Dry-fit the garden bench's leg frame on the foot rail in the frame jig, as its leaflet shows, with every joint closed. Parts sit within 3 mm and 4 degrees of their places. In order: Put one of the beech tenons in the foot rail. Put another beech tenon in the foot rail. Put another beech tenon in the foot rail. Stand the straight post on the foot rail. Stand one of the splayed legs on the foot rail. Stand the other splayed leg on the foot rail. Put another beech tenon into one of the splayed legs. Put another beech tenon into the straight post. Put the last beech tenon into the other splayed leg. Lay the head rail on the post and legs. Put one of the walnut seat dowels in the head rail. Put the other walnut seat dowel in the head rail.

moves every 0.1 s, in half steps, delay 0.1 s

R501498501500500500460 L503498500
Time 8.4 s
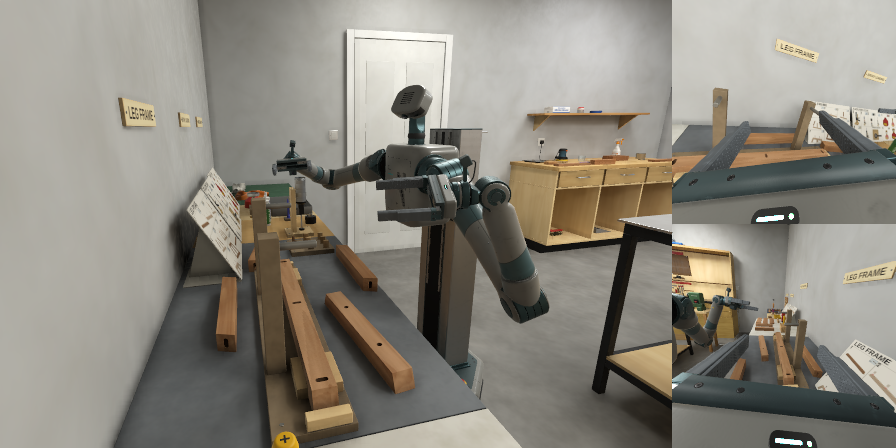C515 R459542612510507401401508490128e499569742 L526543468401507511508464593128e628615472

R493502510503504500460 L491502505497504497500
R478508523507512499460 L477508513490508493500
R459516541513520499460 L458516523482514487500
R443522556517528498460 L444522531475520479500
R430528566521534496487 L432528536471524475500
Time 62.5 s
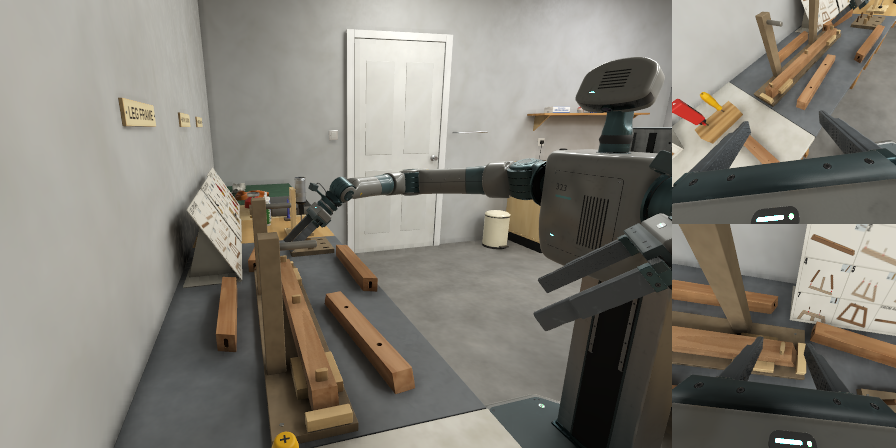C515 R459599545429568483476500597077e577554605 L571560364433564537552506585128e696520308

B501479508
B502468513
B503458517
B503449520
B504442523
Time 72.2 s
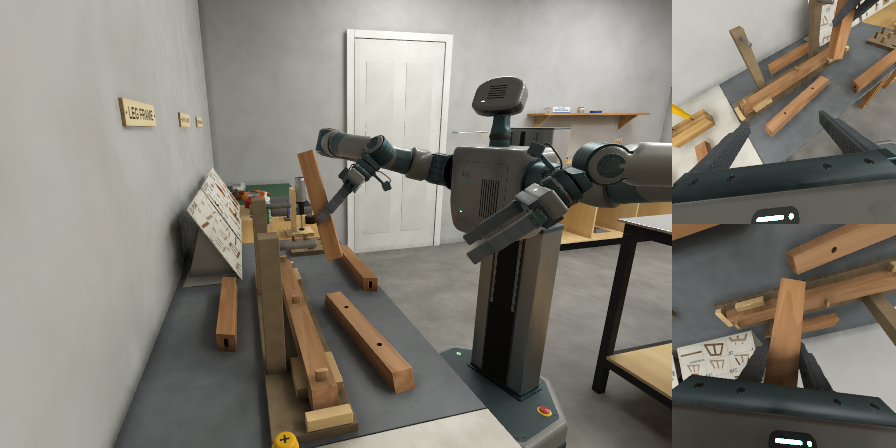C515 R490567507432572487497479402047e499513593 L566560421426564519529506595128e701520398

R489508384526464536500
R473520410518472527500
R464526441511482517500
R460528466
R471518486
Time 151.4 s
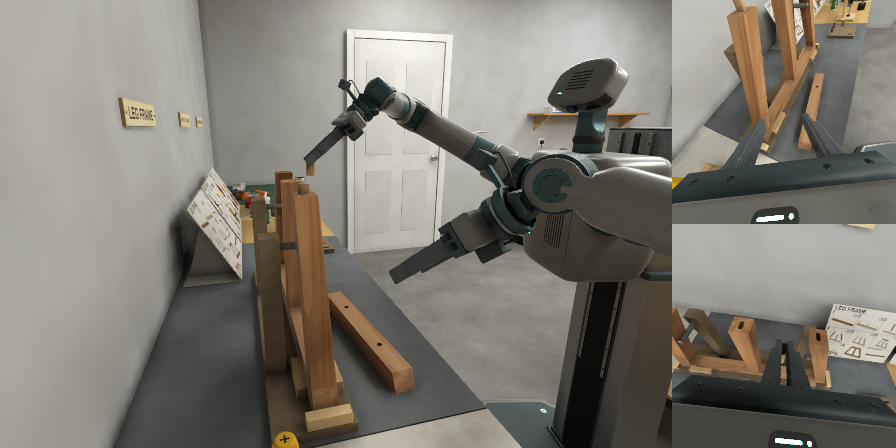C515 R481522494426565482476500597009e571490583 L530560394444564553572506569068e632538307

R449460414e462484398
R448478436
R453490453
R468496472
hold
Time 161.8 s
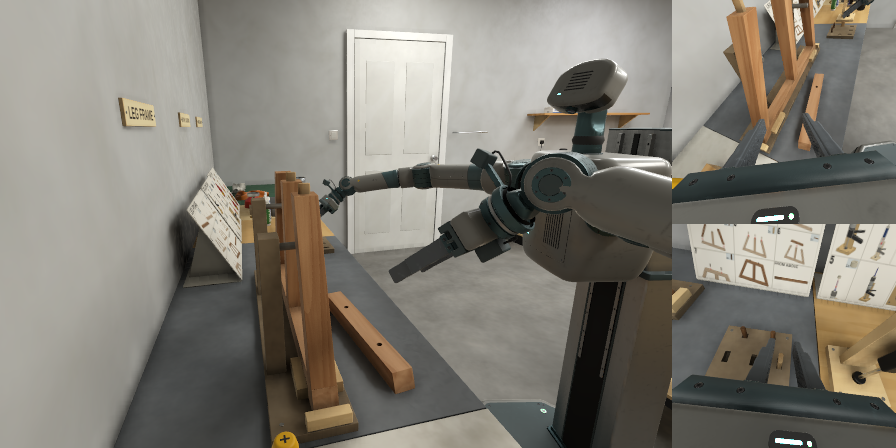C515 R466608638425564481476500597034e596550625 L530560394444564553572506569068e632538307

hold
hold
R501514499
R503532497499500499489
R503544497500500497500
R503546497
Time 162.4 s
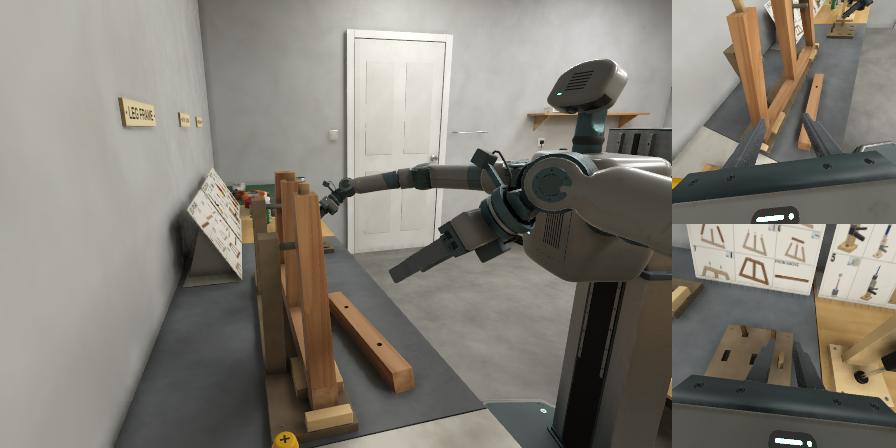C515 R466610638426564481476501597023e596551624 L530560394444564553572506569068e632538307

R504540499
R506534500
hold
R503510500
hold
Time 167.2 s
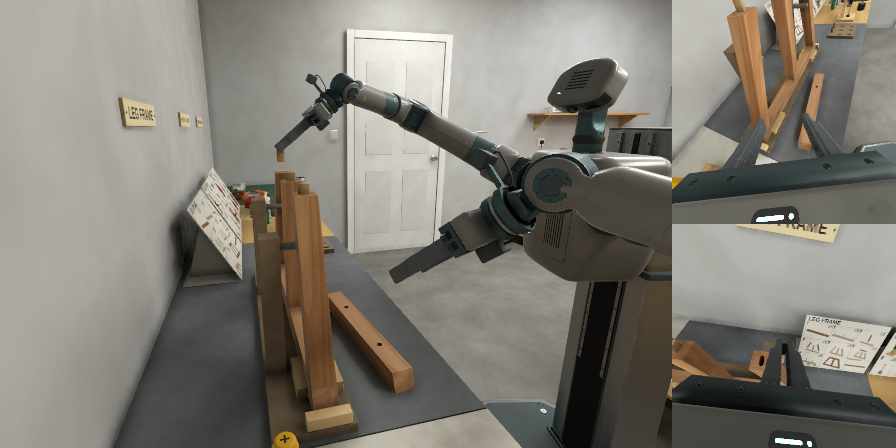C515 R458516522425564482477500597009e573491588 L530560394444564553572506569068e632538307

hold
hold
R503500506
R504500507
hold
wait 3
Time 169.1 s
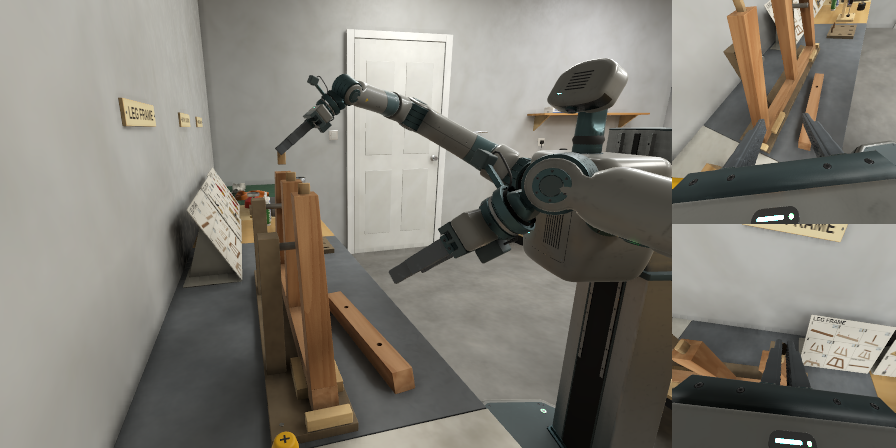C515 R460518516425564482477500597009e572490585 L530560394444564553572506569068e632538307

R506520489499498499500
hold
R503504500
hold
hold
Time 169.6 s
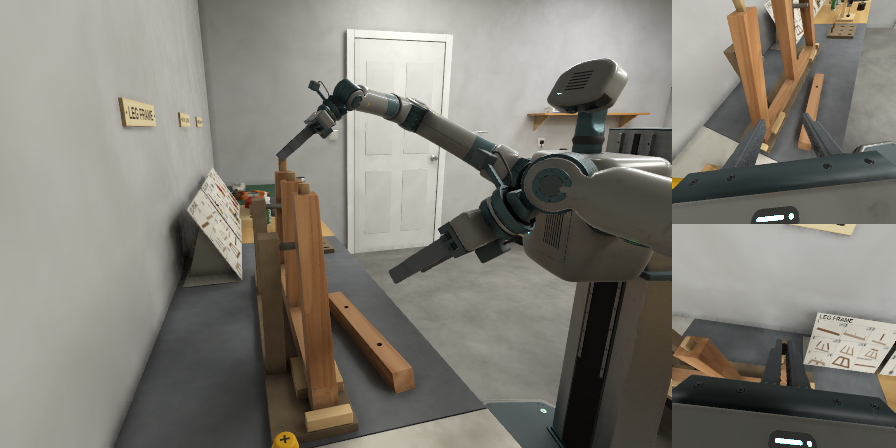C515 R461522512426564481476500597009e571490584 L530560394444564553572506569068e632538307

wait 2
R503500503
R503502503
R504506502
R504510502
R503512503
R503514503
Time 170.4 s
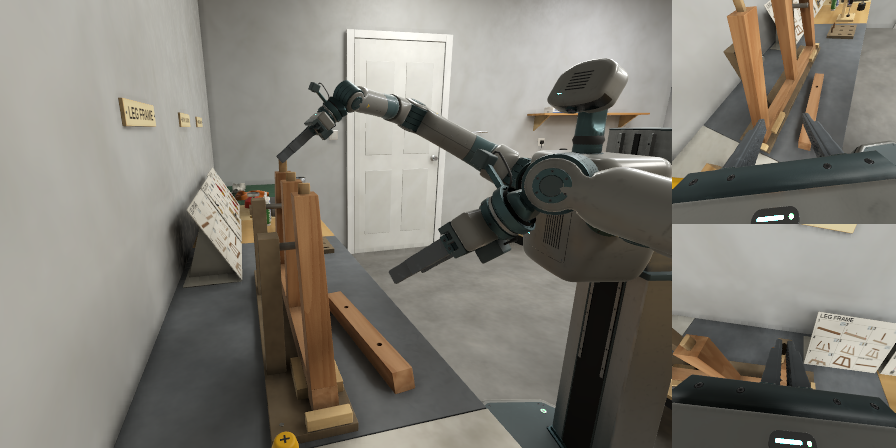C515 R461523512426564481476500597009e571491585 L530560394444564553572506569068e632538307

R503514503
R503514503
R503514503
R503514503
R503516503
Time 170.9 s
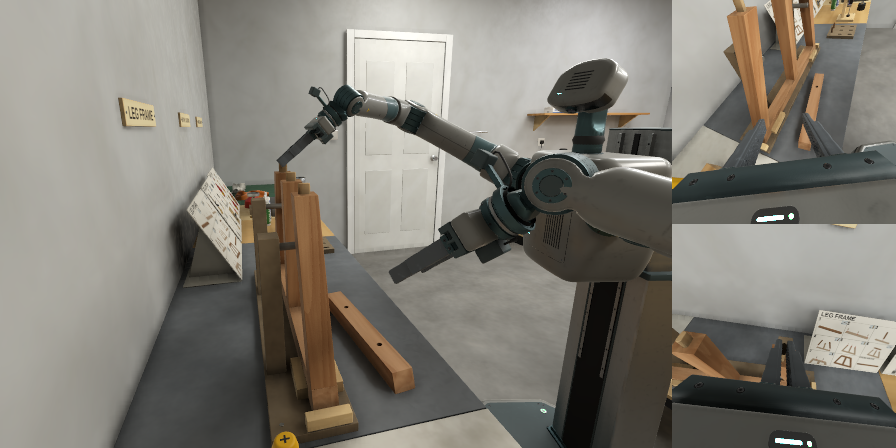C515 R461526512426564481476500597009e571492585 L530560394444564553572506569068e632538307

R503516503
R503514503500500500517
hold
hold
hold
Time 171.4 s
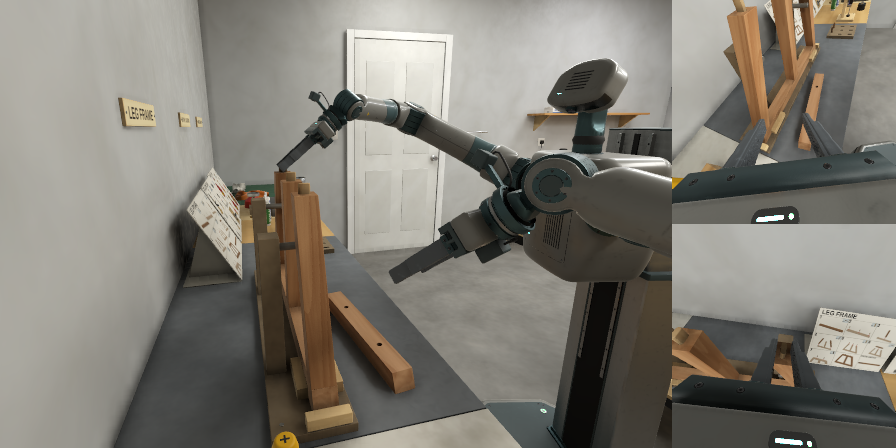C515 R461529512426564481476500597026e571493586 L530560394444564553572506569068e632538307

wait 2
R518474505 L498512518500504500507
R536454512 L493526539499508499500
R566450526501496501500 L487544562500512497500
R588468541501488501500e557490567 L485556577500516497500
R604504556503482500500 L480566587500518497500
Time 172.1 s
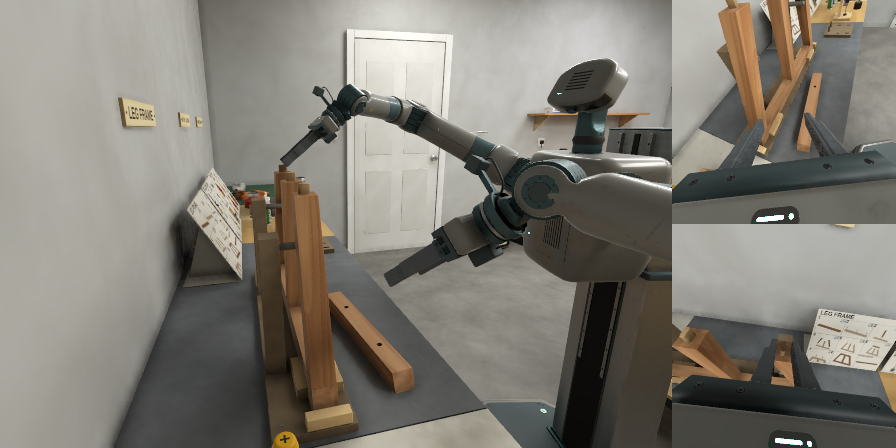C515 R465524513426564481476500597026e573492588 L529563398446564555574506567075e628538307

R611536566503476500500 L479572594500518497500
R614558569503474500500 L479574597500518497500
R614570569501472501500 L479576597500518497500e403516534
R615574570501472499500 L480576598500520497500
R617574569501472499500 L479576597500520497500
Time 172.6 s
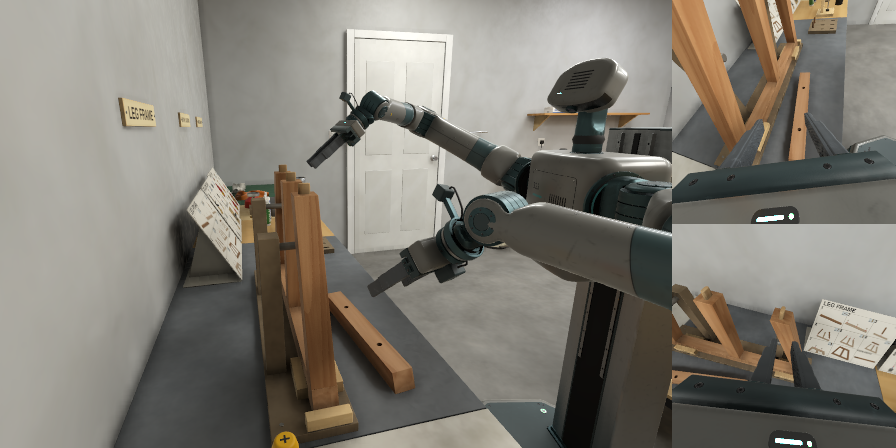C515 R485529525428564472463498593026e588498608 L525577415455565561582504558075e612541312

R618574570503472500500e603580595 L479576597500520497500
R617574569503472500500e609584590 L479576597500520497500
R617574569503470500500e615586581 L480574596500520497500
R617574569503470500500e618590573 L480572593500518497500
R611572566501472501500 L480568584500516497500
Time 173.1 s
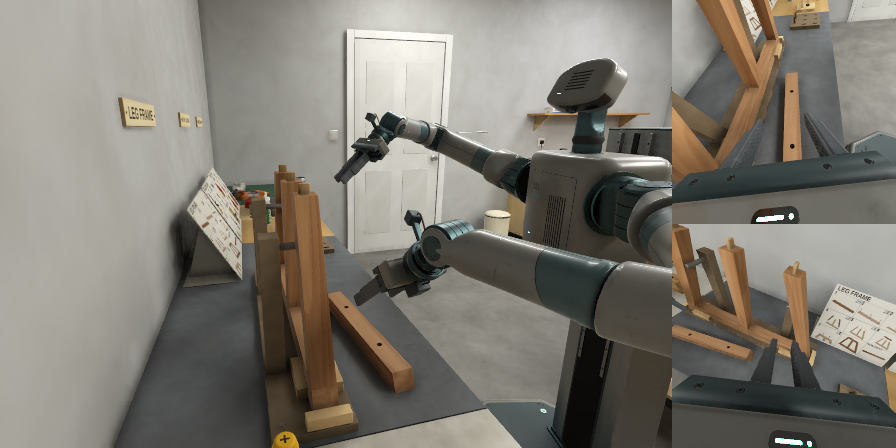C515 R506543538433564461447496585026e608513627 L520592434465566566589502546075e594546320

R607566561501474501500 L482564577499516499500
R595558554501478499500 L487560562499512499500
R582550546501480499500 L490556548500510500500e456526538
R567540536501484499500 L495550530
R551532528501486501500 L497540517
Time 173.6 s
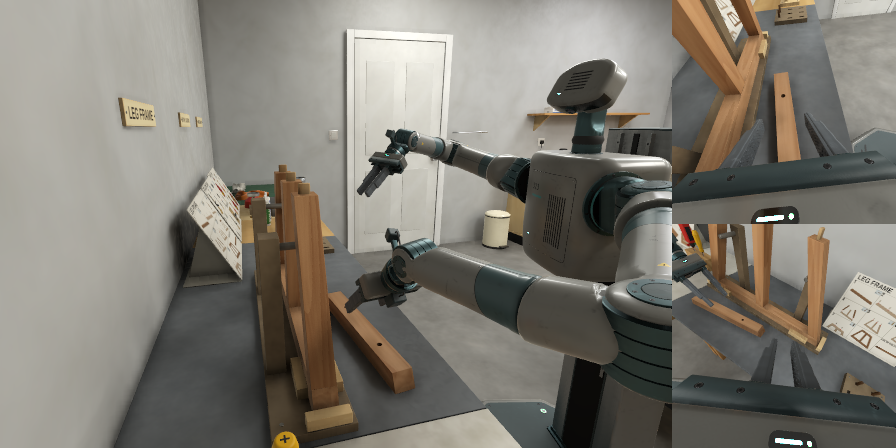C515 R526556550440564451434495575026e629529637 L517604448473567569593500537075e581552330

R536520518 L500528506
L501516501500500500500
R508502503501498499500
hold
R501498499
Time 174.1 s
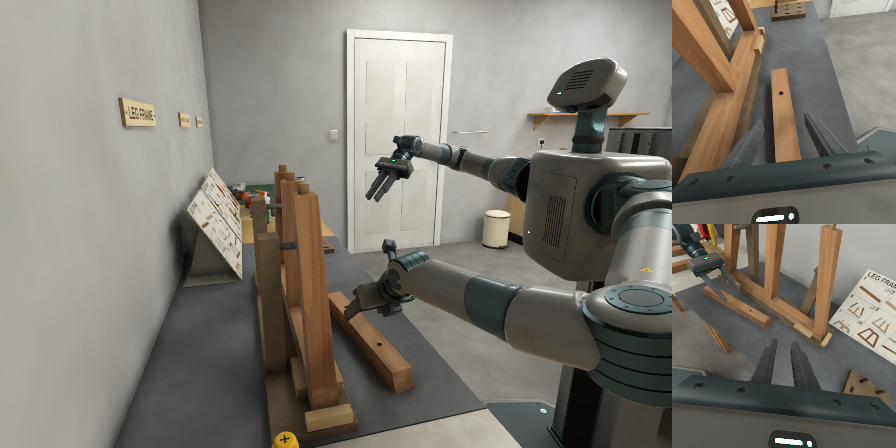C515 R532560554443564448429494570026e637535639 L516610450473567569593500536075e579555332

hold
hold
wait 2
R502498496
R503498494
hold
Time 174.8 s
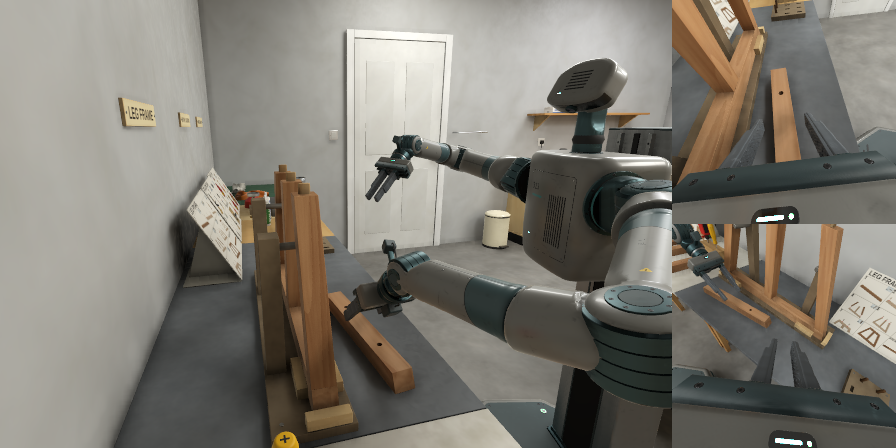C515 R532560553443564448429494570026e637534639 L516610450473567569593500536075e579555332

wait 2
R501498499
hold
L503500500
L497516506
L494540514500500500484
L492560518
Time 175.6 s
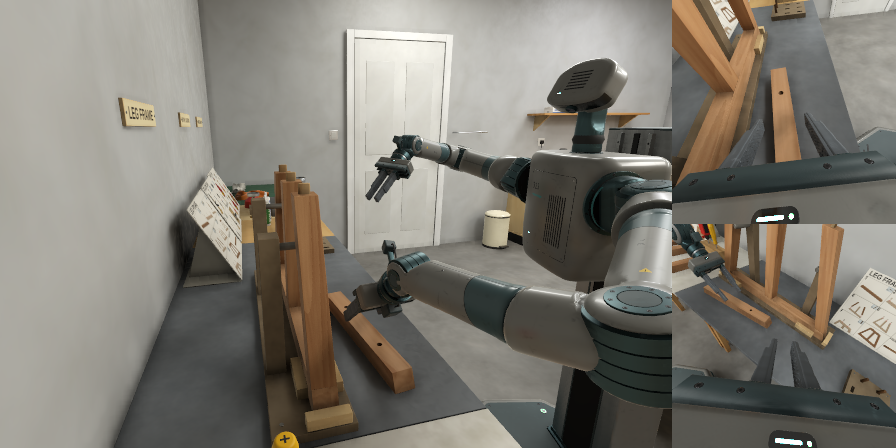C515 R532560553443564448429494570026e637534639 L516611451473567569593500536075e579555332

L491570520
L494564517
L497552514
L497534508
L500518506
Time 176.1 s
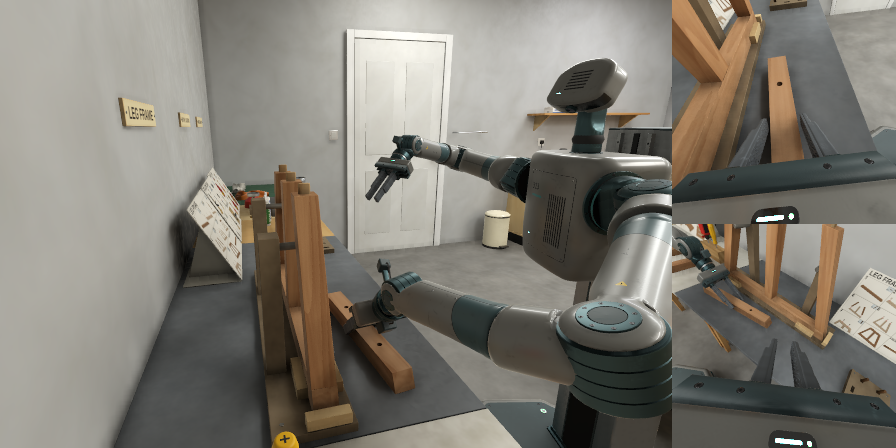C515 R532560553443564448429494570026e637534639 L514623454474567569593500536059e577562336

hold
L501502499500500500460
L501500499500500500460
L501498499500500500460
L501498499500500500490
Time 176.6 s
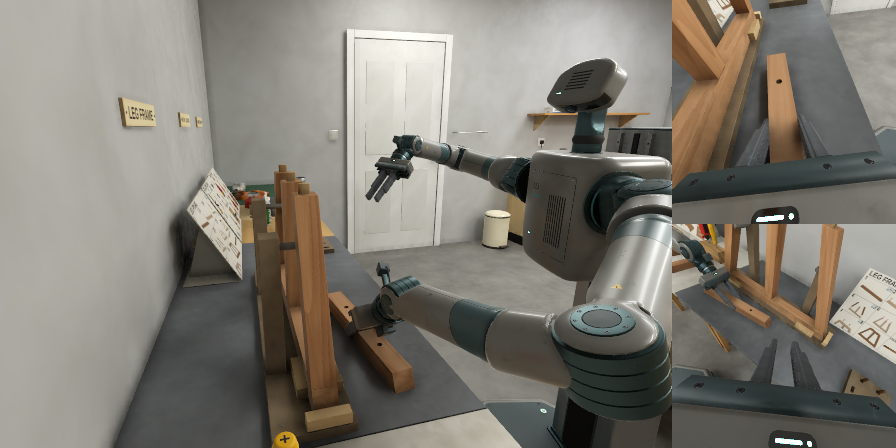C515 R532560553443564448429494570026e637534639 L514625455473567569593500536047e576563337

L501498499500500500490
L501498499500500500490
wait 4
L503468500e496480498
L504434502e496462493
L508392506e493444493
L515362513500502500500e492434494
L523350525501504501500e487430501
L529344536501506501500e480428511
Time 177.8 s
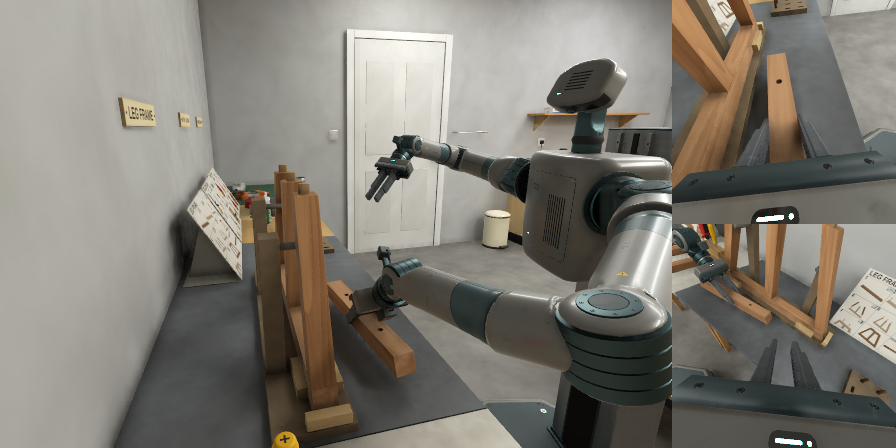C515 R532560553443564448429494570026e637534639 L515613455474567569593500536047e575556336

L527344543501506501500e474426519
L520342544500506500500e470424523
Re496498498 L514342544501506499500e468424530
L507340543503506500500e471424533
L500340541503506500500e469422540
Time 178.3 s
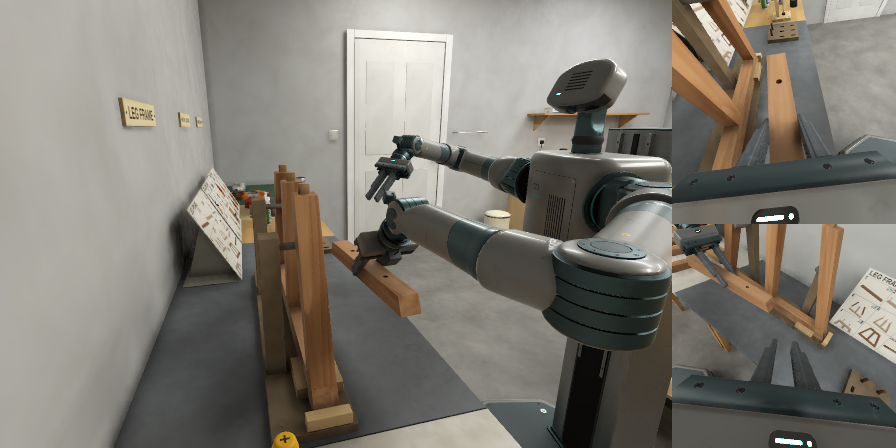C515 R532560553443564448429494570026e637534639 L518584463476568570595500532047e571542339

L492340538501506501500
L482342536501506501500
L468344533501506501500
L455346528501506501500
L443350524
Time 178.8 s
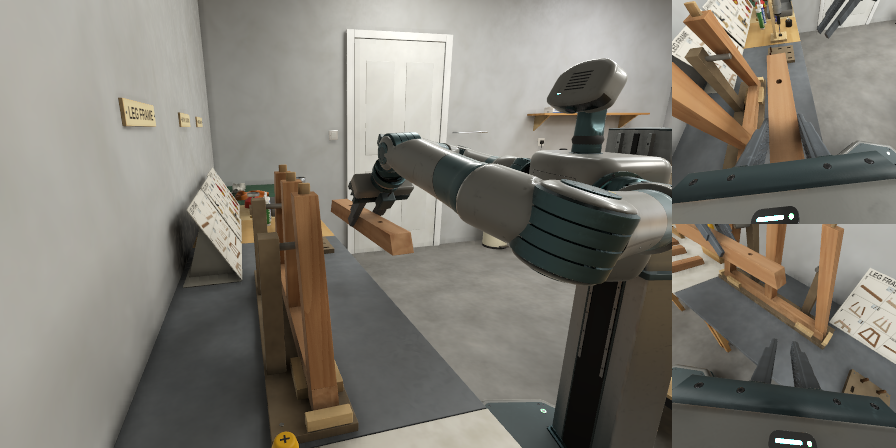C515 R532560553443564448429494570026e637534639 L516554470479567571596500529047e565527347

L430354519501504501500e467434573
L422360516501504501500e467438578
L412372511501504501500e466444584
L406386506e466448590
L408406501501502501500e471458585
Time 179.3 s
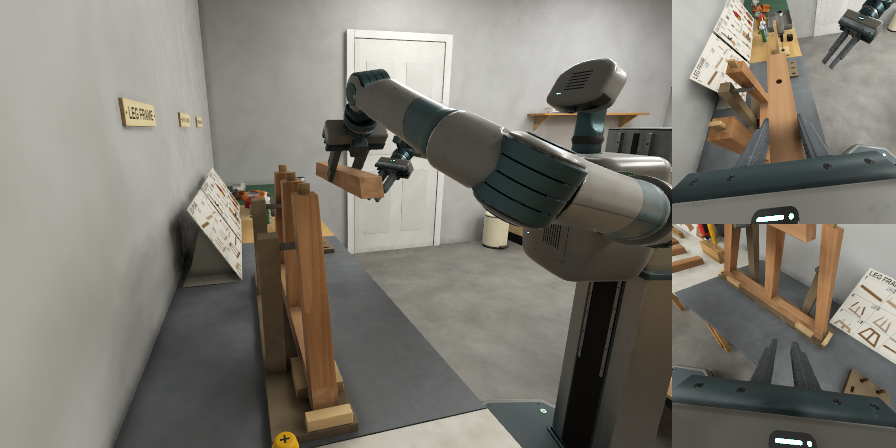C515 R532560553443564448429494570026e637534639 L503527474482568571597500525047e559515361

L415428497e477470574
L443464498e483488549
L469496499e489502524
L490510498e496508507
L500510497501500501500e497510500
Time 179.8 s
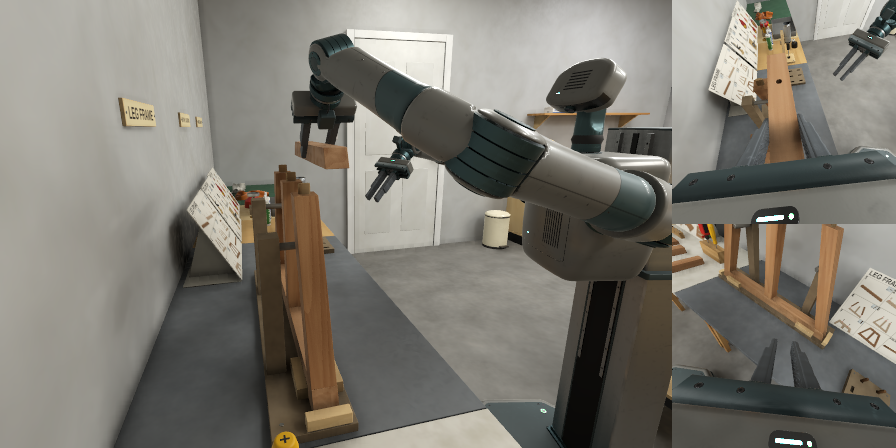C515 R532560553443564448429494570026e637534639 L488516475483567572597500523047e554509374

hold
hold
hold
hold
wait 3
L503496494
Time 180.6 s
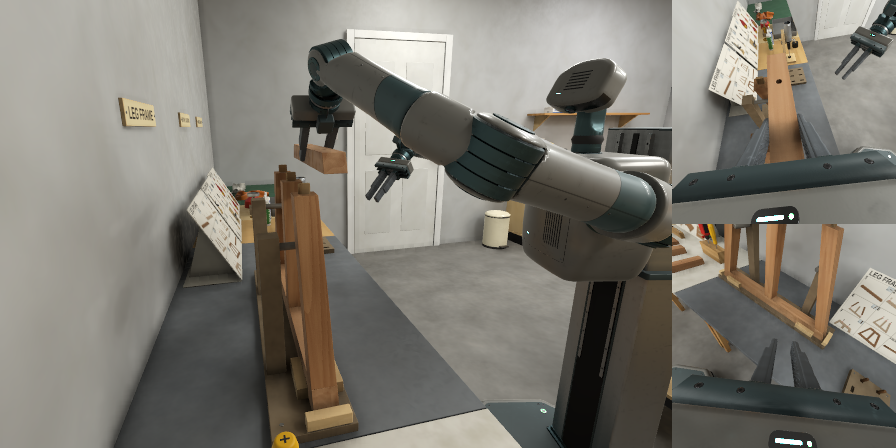C515 R532560553443564448429494570026e637534639 L488518475483567572597500523047e554510373

hold
hold
L486498491
L468498489
L450500484
L440502483
